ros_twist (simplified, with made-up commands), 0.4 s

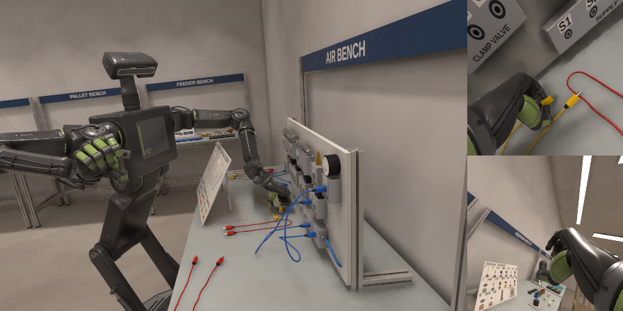R 413 -457 418, 91 -28 -31, 24 -24 94, 14, tips 18 26 106, 17 68 108, 6 43 74, -10 40 66, -22 39 60. L 537 203 9, 4 -6 -100, -96 -28 -2, 7, tips 17 -27 106, 19 -55 108, 6 -43 75, -10 -40 66, -21 -39 60. Base. Camera 842 -840 554, -42 87 -25, 91 41 -11

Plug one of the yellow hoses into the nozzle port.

right_twist: {linear: {x: 0.000, y: 0.000, z: 0.000}, angular: {x: 0.00, y: 0.00, z: 0.00}}
right_gripper: {position: 0.015}
right_thumb: {thumb_x: 0.000, thumb_y: 0.000, thumb_z: 0.000}
right_index: {index_x: 0.000, index_y: 0.000, index_z: 0.000}
right_middle: {middle_x: 0.000, middle_y: 0.000, middle_z: 0.000}
right_ring: {ring_x: 0.000, ring_y: 0.000, ring_z: 0.000}
right_little: {little_x: 0.000, little_y: 0.000, little_z: 0.000}
left_twist: {linear: {x: -0.001, y: 0.000, z: 0.025}, angular: {x: 0.00, y: 0.00, z: 0.00}}
left_gripper: {position: 0.000}
left_thumb: {thumb_x: 0.007, thumb_y: -0.050, thumb_z: -0.025}
left_index: {index_x: 0.011, index_y: 0.043, index_z: -0.031}
left_middle: {middle_x: 0.000, middle_y: 0.000, middle_z: -0.011}
left_ring: {ring_x: 0.000, ring_y: -0.002, ring_z: -0.012}
left_little: {little_x: -0.001, little_y: 0.000, little_z: -0.007}
cmd_vel: {linear: {x: 0.000, y: 0.000}, angular: {z: 0.000}}
